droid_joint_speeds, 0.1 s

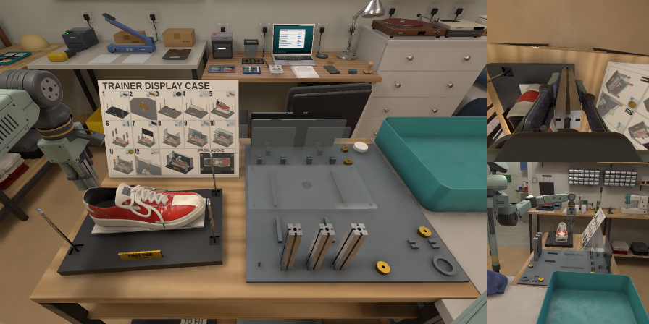R joints -53 102 84 82 79 97 84, 790 111 106, 1 0 -100, 91 -41 1, 25. Torso joints 618. Base. Head -29 41. Camera 230 -40 535, 66 -36 -66, -48 -88 0

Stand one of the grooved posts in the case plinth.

[-0.01, 0.00, -0.01, 0.01, 0.00, 0.00, 0.00, 0.72, 0.000, 0.000, 0.000, 0.00, 0.00, 0.00]
